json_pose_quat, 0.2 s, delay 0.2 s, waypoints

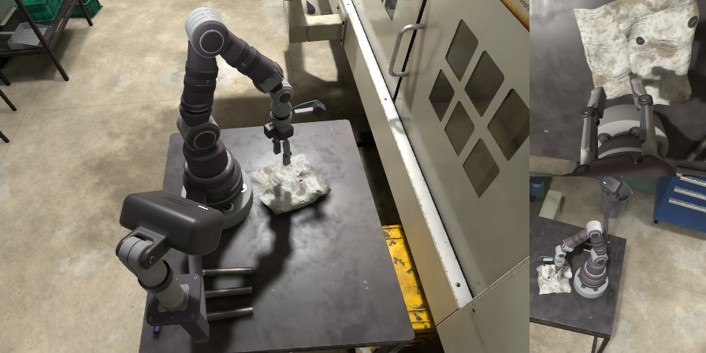R 162 54 96, 0 1 -100, 46 -89 -1, 30. Camera 128 -486 732, -1 60 -80, 100 -6 -6
{"arm": {"position": [0.162, 0.054, 0.096], "rotation": [0.003, -0.972, -0.235, 0.001], "gripper": 0.030}}

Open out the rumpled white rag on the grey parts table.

{"arm": {"position": [0.167, 0.032, 0.053], "rotation": [0.001, -0.968, -0.251, -0.002]}}
